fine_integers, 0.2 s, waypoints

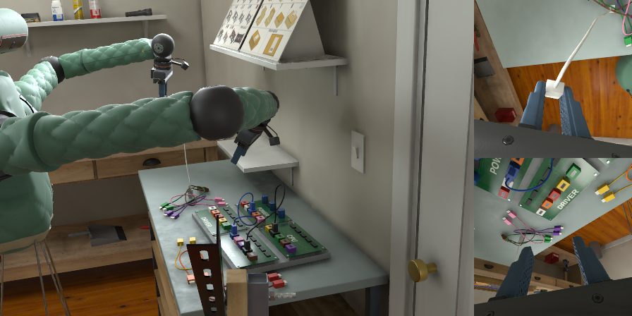R 754 17 274, -27 47 -84, -69 -70 -17, 49. L 620 552 399, -4 23 -97, -46 -87 -18, 19. Base. Camera 262 -1561 745, 28 92 -28, 95 -31 -5
75409,1701,27429,-25308,9599,6249,4883,61982,55212,39933,-28451,6810,1423,1884,0,0,0

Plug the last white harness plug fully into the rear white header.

75421,1730,27439,-25314,9602,6258,4883,62477,58070,39725,-28424,6802,1408,0,-1,2,4
